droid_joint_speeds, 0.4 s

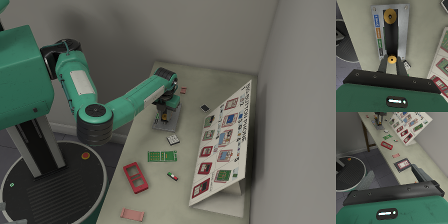R joints 68 28 -39 94 -74 89 -64, 593 -58 297, -12 79 -61, 83 42 37, 110. L joints 100 -6 104 130 91 75 6, 298 534 64, 0 -1 -100, 78 62 0, 24. Torso joints 555. Base. Camera 1100 133 1126, -58 30 -76, 46 89 0

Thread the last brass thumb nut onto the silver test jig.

[0.00, 0.00, 0.00, 0.00, 0.00, 0.00, 0.00, 0.00, -0.02, -0.02, -0.01, -0.01, -0.01, 0.00, -0.28, 0.87, 0.000, 0.000, 0.000, 0.000]
